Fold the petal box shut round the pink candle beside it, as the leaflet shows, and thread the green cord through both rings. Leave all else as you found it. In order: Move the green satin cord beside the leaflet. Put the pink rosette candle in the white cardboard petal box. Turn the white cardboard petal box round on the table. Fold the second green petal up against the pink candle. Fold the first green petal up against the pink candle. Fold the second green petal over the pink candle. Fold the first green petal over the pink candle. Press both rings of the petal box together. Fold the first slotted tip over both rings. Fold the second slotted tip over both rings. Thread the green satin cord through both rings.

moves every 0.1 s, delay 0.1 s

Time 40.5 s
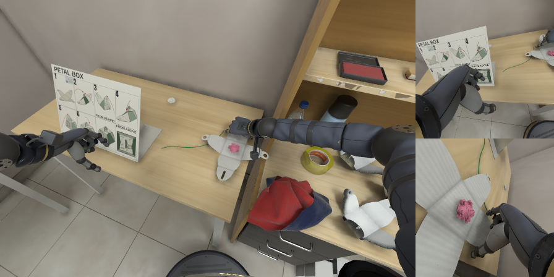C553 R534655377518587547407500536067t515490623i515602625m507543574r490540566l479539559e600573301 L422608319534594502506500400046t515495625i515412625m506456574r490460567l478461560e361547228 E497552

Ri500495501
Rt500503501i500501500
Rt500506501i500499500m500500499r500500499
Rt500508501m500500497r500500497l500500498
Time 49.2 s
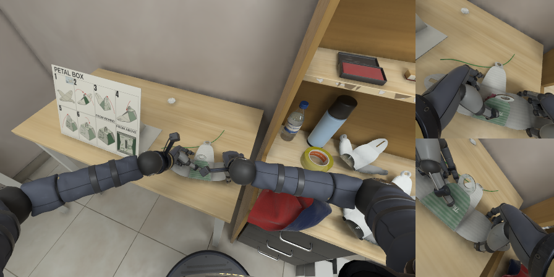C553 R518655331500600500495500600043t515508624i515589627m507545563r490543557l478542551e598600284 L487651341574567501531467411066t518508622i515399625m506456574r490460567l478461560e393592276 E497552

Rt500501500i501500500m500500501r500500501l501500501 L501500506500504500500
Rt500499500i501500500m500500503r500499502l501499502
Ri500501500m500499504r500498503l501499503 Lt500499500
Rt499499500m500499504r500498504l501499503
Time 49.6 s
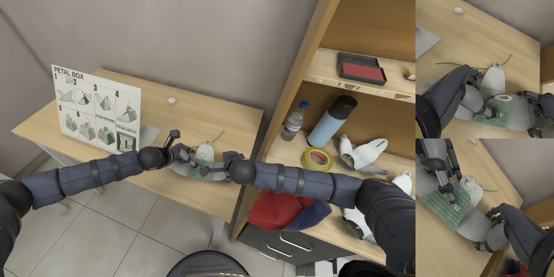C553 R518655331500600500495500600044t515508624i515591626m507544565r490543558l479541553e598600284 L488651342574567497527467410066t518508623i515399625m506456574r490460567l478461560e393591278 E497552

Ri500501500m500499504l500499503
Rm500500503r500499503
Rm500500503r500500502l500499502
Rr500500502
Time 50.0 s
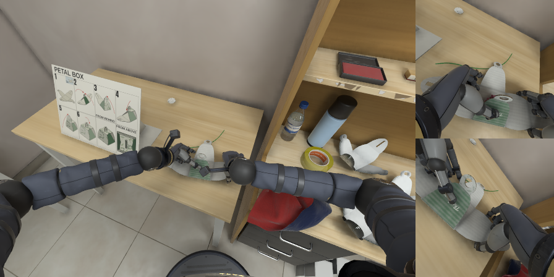C553 R518655331500600500494500600045t515507624i515593626m507543569r490541562l478540556e598600284 L488651342574567497527467409066t518508623i515399625m506456574r490460567l478461560e393591278 E497552

Rm500500502r500500502l501500502
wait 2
Rm500500501
Lt499500500
Rr500500501
L499496497503500501500t499494502i500502500
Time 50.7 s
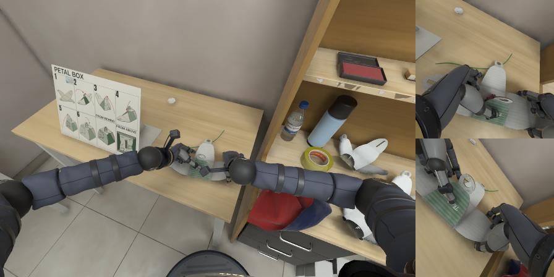C553 R518655331500600500494500600045t515507624i515593626m507543572r490541564l479540558e598600284 L488651342574567497527467410066t518508623i515399625m506456574r490460567l478461560e393591278 E497552

L496491491509499502500t499494502
L494488486514499502500t498492502
L494489482516499502500t498491501i500501500m500500499r500500498l500500499
L494491481517500503500t499489501i500504501m500500497r500500497l501500497
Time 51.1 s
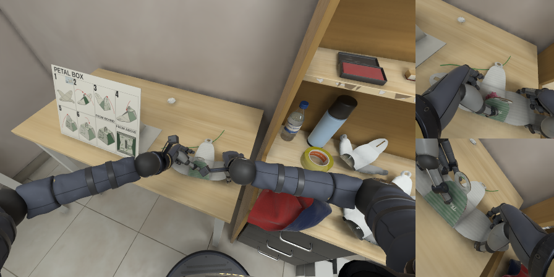C553 R518655331500600500494500600046t515507624i515593626m507543572r490541565l479540558e598600284 L486647339572569508528481406057t516502625i515405627m506456574r490460567l478461560e390595269 E497552

L494493481517502503500t499490501i500505501r500500497
Rt500498500i500502500 L492496484515506502500t500507499i500491497m500500501r500500501l500500501e488502477
Rt500497500i500503500 L489499488512511502500i500491498l500500502
Rt500495500i500504500 L486501495507516501500t500508499i500493498
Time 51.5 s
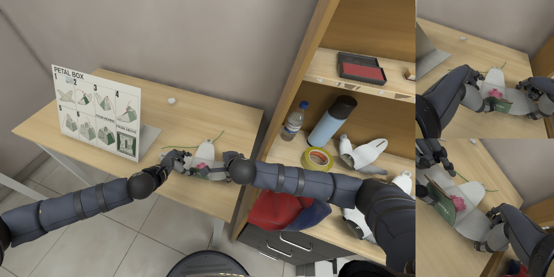C553 R518655331500600500494500600047t515507624i515594626m507543572r490541565l479540558e598600284 L483644332570568519523504403052t515497625i515405627m506457573r490460565l479461558e385596260 E497552

Rt500488500i500508499 L484502503501518500500t500503500i500501500
Rt500484499i500508498m500500501r500500501l500500501 L485500509497513500500t500498500i500501500
Ri500507498 L491499510494504500500t500493501i500505501m500500499r500500499l500500499
Ri500503499m500500502 L497499507492495501500t500501500i500501500m500500501r500499500l500501500
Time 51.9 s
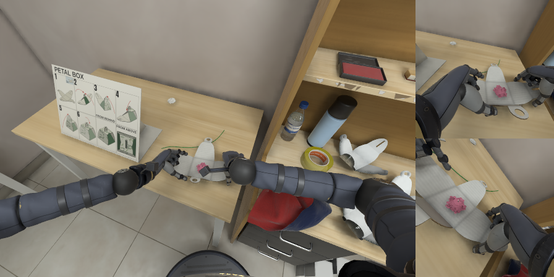C553 R518655331500600500494500600065t514492624i515603625m507543573r490541565l479540559e598600284 L477645333573569506503505400058t515502625i515402626m506456574r490460566l479461560e380586264 E497552

L502499504491489502500t500497501i500505501m500500499r500500499l500500499
L503499502492489502500t500502499i500500499m500500501r500500501l501500501
L502500501496494501500t500498500i500501500m500500499l501500500
Lt500495500i500504500m500500498r500500499l501500499
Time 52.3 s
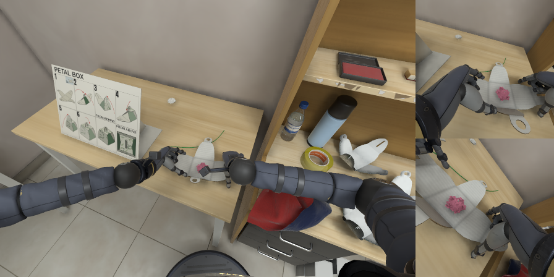C553 R518655331500600500494500600070t515489623i515605624m507543574r490541566l479540559e598600284 L477645334570571507516494401054t515500625i515406626m506456574r490460566l479461559e381586267 E497552

Lt500501500i500500499m500500501r500499500l500500501
Lt500498500i500502500m500500501r500500499l500500499
Rl500499501 Lt500504499i500497499r500500501l500500501
hold
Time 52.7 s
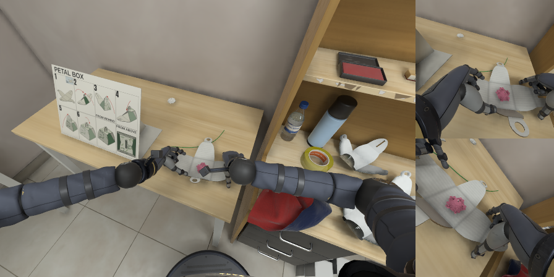C553 R518655331500600500494500600070t515489623i515605624m507543574r490541566l479539559e598600284 L477645335570571507516494401052t515498625i515407626m506456574r490460566l479461559e381586267 E497552

hold
R493500501500507500500
R487500502500515500500
R483500502500518500500
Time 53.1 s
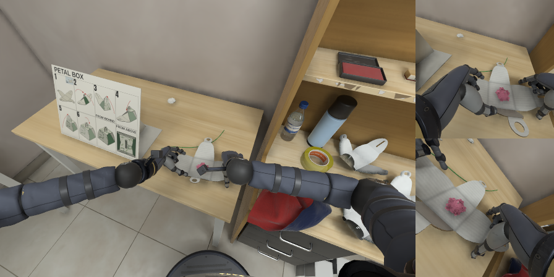C553 R515655332500600500505500600070t515489623i515605624m507543574r490541566l478539560e593602285 L477645335570571507516494401056t515501624i515405625m506456574r490460566l479461560e381586267 E497552

R485500502500517500500e471511507
R490499501500511500500
hold
hold
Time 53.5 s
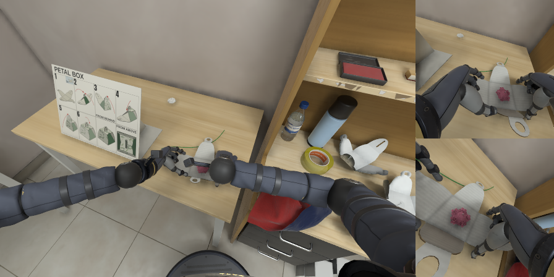C553 R511655332500600500521500598070t515489623i515605624m507543574r490541566l478539560e585606287 L477645334570571507516494401056t515501624i515405625m506456574r490460566l479461560e382586267 E497552

Rt500503501i500491502
Rt500511501i500490501
hold
Rt500502501i500496501l501500499
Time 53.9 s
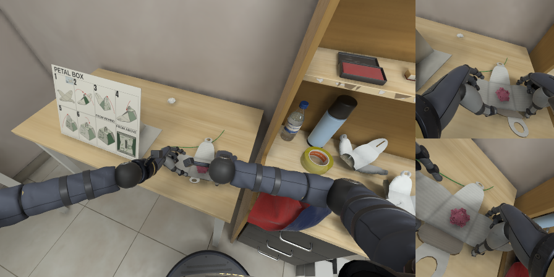C553 R511655332500600500521500598059t515495624i515597625m507543574r490541566l478539560e585605287 L477645335570571507516494401056t515501624i515405625m506456574r490460566l479461560e381586267 E497552

Rt500503502i500491502m500500497r500500498l501501498
Ri500490502r500500497l501500497
Rt500507502m500500497
Rt500508501i500494500m500500497r500500497l500500497
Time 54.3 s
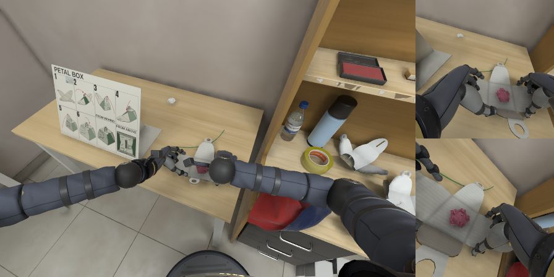C553 R511655332500600500521500598060t515493625i515594626m507543572r490541563l479539557e585605287 L477645335570571507516494401056t515501624i515405625m506456574r490460566l479461560e381586267 E497552

Rm500500497r500500497
Rm500500497l501500498
Rm500500497r500500497l501501498
hold
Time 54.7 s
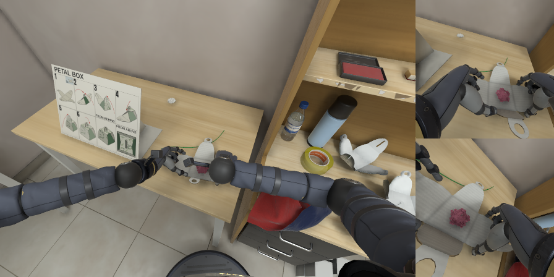C553 R511655332500600500521500598060t515494624i515594625m507544568r490540560l479540554e585605287 L477645335570571507516494401056t515501624i515405625m506456574r490460566l479461560e381586267 E497552

Rt501507502m500500497r500501498l500501498 L500500501499500500500t500503500i500497500
R502500500500497500500 L502499506495501501500
R505500499500495500500 L504497512490502502500i500497500e506478528
R507500499500493500500t500507502m500501499r499501499l500501499 L505496515488503502500e509472534
R508500498500491500500 L505497516487503503500e511471533
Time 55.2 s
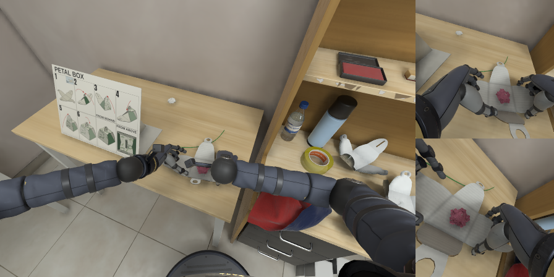C553 R513655332500600500516500599060t515494625i515594625m507544565r490541558l479540553e588604286 L478644338569572499514485402060t515504624i515402625m506456574r490460566l479461560e384579276 E497552

R509500498500490500500 L505498515487503503500e514472532
R507500497500491500500 L505498514488502502500e516473530
R505500498500493500500 L506502513489502502500e518480526
R504500499500495500500 L507506511490502502500e519486522
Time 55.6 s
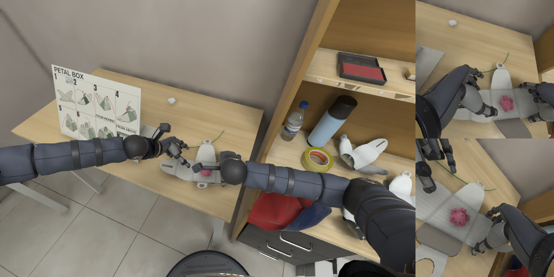C553 R516655331500600500503500600060t515494625i515594625m507544565r490542558l478541552e594601285 L480644343567572483511468406060t515504624i515402625m506456574r490460566l479461560e390569288 E497552

L507510507
L505511503
Rt499507501i501493501 L503509499499500500500
hold
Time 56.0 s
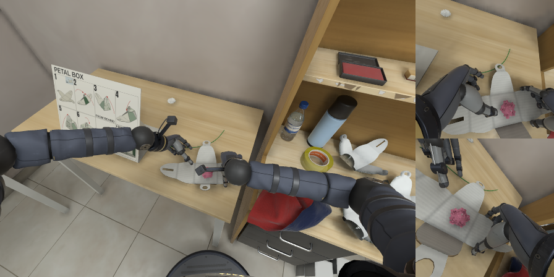C553 R516655331500600500500500600060t515494625i515594625m507544565r490542558l478541552e595601285 L483648345566572477510462408060t515504624i515402625m506456574r490460566l479461560e394569292 E497552

hold
hold
L507504499500502500500
L515507499500504500500t500499500i500501500
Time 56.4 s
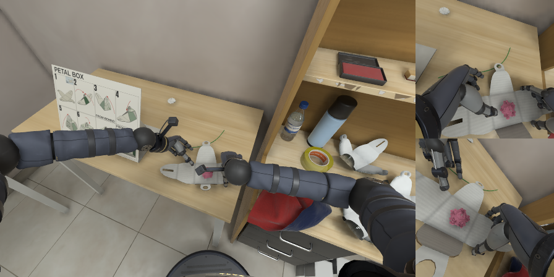C553 R516655331500600500500500600060t514494625i516594625m507544565r490542558l478541552e595601285 L483648345566572477510461408060t515504624i515402625m506456574r490460566l479461560e395569293 E497552

L521506499501506500500
L520502500502507500500
L513498496508506498500
L504494492513506495500
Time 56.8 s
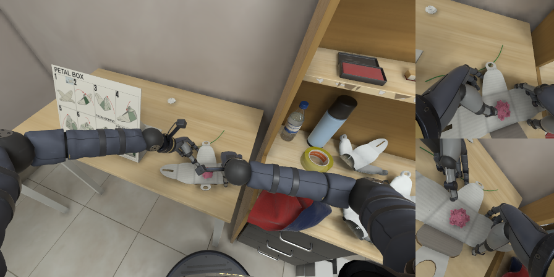C553 R516655331500600500500500600060t514494625i516594625m507544565r490542558l478541552e595601285 L491650345563572473502463407059t515503624i515403625m506456574r490460566l479461560e399572295 E497552

L499492488516506494500
L499491487516506494500
L498492484515508495500i500502501
L497493482514510496500i500501501
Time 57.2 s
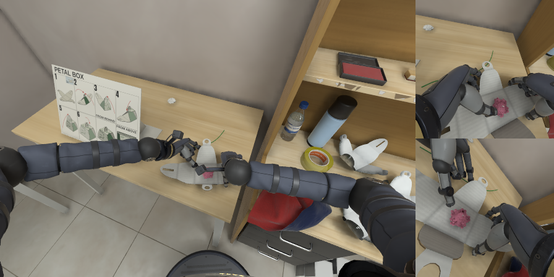C553 R516655331500600500500500600060t514494624i515594626m507544565r490542558l478541552e595601285 L491647341567572483491486401059t515503624i515402625m506456574r490460566l479461560e392579286 E497552

L497495480512511496500i500502501
Rt502508502i500494501 L496498479509510496500t500502500i500500501
L496500479506509497500
L497501479504507497500t500504500i501497500
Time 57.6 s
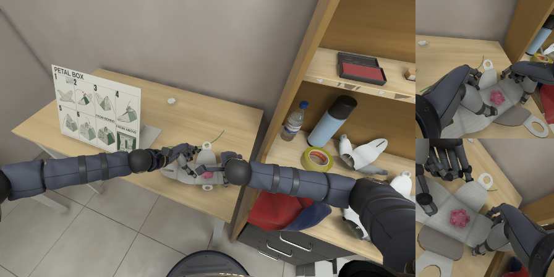C553 R516655331500600500500500600060t514493624i516594626m507544565r490542558l478541552e595601285 L489645332568571485476502403061t515504624i515401626m506456574r490460566l479461560e386581279 E497552

L497503481502504497500t500503500
L498504484i501498499
L499503490500501499500
Li500498499
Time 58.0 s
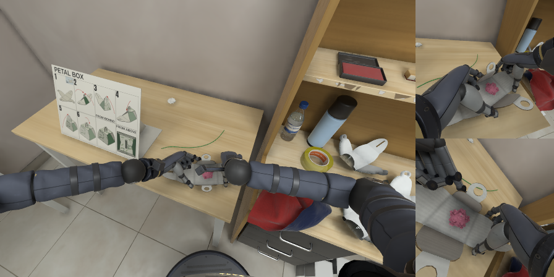C553 R516655331500600500500500600058t515495625i516593626m507544565r490542558l478541552e595601285 L488646325570570483471506404065t515508624i516400626m506456574r490460566l479461560e384583274 E497552

Ri500496500 Li499496499
hold
Rt500503500i500497500 Li499495498
Ri500496500
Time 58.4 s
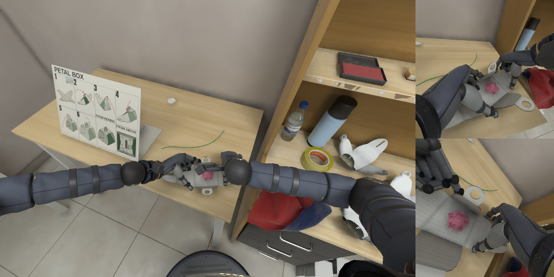C553 R516655331500600500500500600053t515499626i516589626m507544565r490542558l478541552e595601285 L488646324570570483471506405066t515508624i515398625m506456574r490460566l479461560e384583274 E497552

Rt500503500
Rt500503500i500496500
Rt500504500i500496500 L501500498501499500500t500502500i500495499
L503502495503496499500i500494498
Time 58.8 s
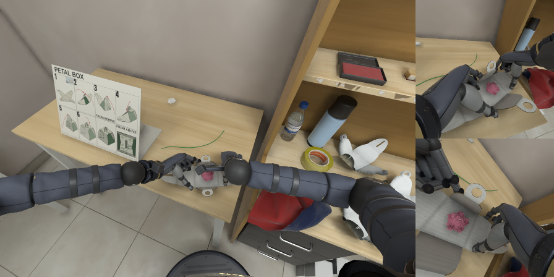C553 R516655331500600500500500600051t515500625i516588626m507544565r490542558l478541552e595601285 L489646324570570483471506405065t515508624i515400625m506456574r490460566l479461560e384584273 E497552

Rt500503500i500498500 L504503492504491499500t500501500i500496498
Rt500501500m500500501r500500501l500500501 L505503493503486500500t500499500e507542460
Rt500500499i499500500m500500502r500500502l500499502 L507501496502483500500t500498501i500502501e513542461
Rt500499500i499501500m500499504r500499503l501499503 L509500498501481500500i500503501e520541463
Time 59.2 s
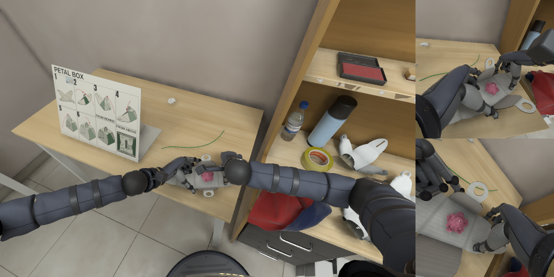C553 R516655331500600500500500600048t515502625i516586626m507544565r490542558l478541553e595601285 L491647323572570497485511402069t515509624i515394623m506456574r490460566l479461560e387599258 E497552

Rt500497499i499508499m500498508r501497505l501497504 L508499499500483500500t500497501i500508503e520533470
Ri500508499m500499508l501499505 L505498501499490499500t500493502i500513503m500500499r500500499l500500499e513517486
Rr500499503 L502499503498496499500t500488502i500516503m500500497r500500497l500500497e505504500
Rr500500502 L501499504497498500500t500484502i501519501l501500497
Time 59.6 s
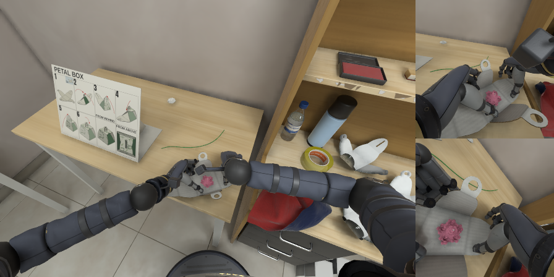C553 R516655331500600500500500600053t515500624i515593625m507543573r491539563l479539558e595601285 L493647323571569510504510401059t515504625i515404626m506456574r490460566l479461559e392608251 E497552

Rl500500501 L500498504496499500500t500490501i501510500m500500497r500500497
Rr500501501 L501498503496500500500t500491501i501508500m500500497r500500497l501499497
Rr500501501 L500499503497500500500t500496499i500502499m500500497r500500497
L500499503t500493499i500506499m500500497r500500497
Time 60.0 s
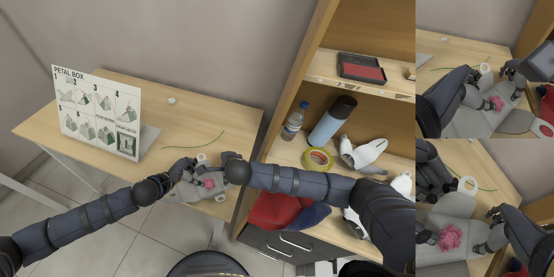C553 R516655331500600500500500600054t515499624i515594625m507543574r490540565l479539559e595601285 L493646324571570507506504400038t515490627i516419627m506456570r490460562l479460556e392606254 E497552

L500499503498500499500t500499499i500502500m500500497r500500497l500500498
L500499503t499507498i499491499m500500506r500500505l500501504
L500499503498500500500t499506498i499492499m500500506
L500500503m500500506
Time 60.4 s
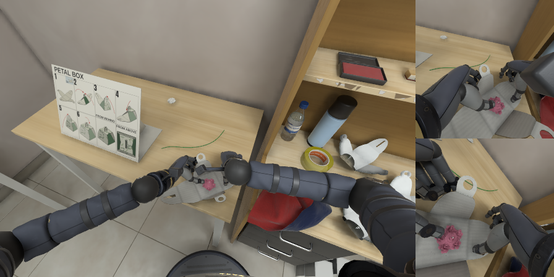C553 R516655331500600500500500600054t515499624i515594625m507543574r490540565l479539559e595601285 L493646326572569506506502400038t515490625i515417626m506457570r490460562l479461556e392605256 E497552

L500500503t500499499i500502499l500500502
L500500503t500496500i500504500
L500500502t501490500i501509500m500500498r500500498l500500499
L500500502t501484499i501515499m500500497r500500497l501500497
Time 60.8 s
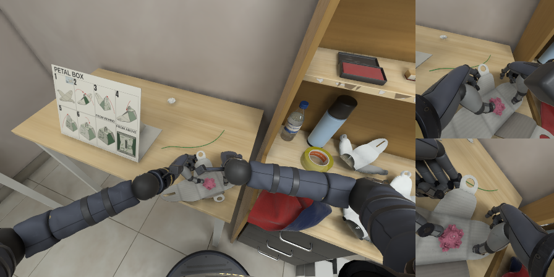C553 R516655331500600500500500600054t515499624i515594625m507543574r490540565l479539559e595601285 L493646327572570505506501400038t515490624i515417625m506457574r490460566l479461559e392605257 E497552

Lt501500500i500501500m500500501r500500501l500500501
Lt500504500
L500500500t499505501i499495501r500500502l500500502
Lt499500500r500500501
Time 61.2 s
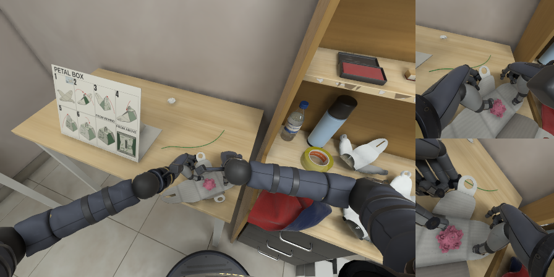C553 R516655331500600500500500600054t515499624i515594625m507543574r490540565l479539559e595601285 L493646327572570505506501400032t516486624i515421625m506457574r490460566l479461559e392605258 E497552

L500501500t500497500i500503500
Lt500496499i500504499
Rt501501500 L500501501t501490499i501510499m500500498r500499498l500500499
L500501501t501484498i502515498m500500497r500500497l501500497
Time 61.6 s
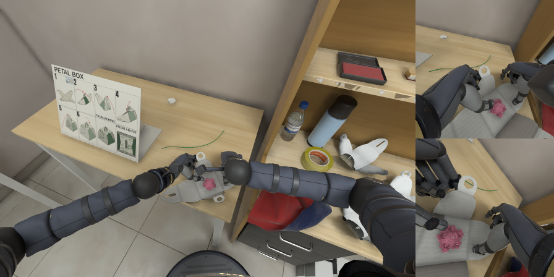C553 R516655331500600500500500600054t515499624i515594625m507543574r490540565l479539559e595601285 L493646327572569505506501400028t515483624i515424625m506457574r490460566l479461559e392605258 E497552

Lt501484497i502515497m500500497
Lt499506501i499494501m500500502r500500502l500500501
Lm500500502r500500502
Ll500500502
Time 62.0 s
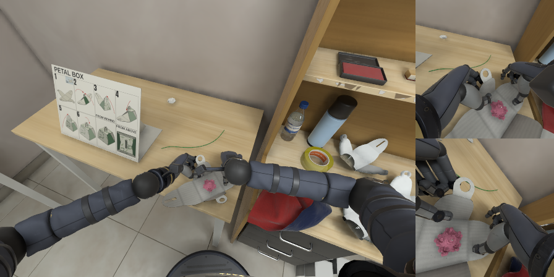C553 R516655331500600500500500600054t515499624i515594625m507543574r490540565l479539559e595601285 L493646328572569505506501400014t516473623i516432625m506457573r491460565l479461558e392605258 E497552

Lm500500501l500500501
Lm500500501
Lm500500502
hold
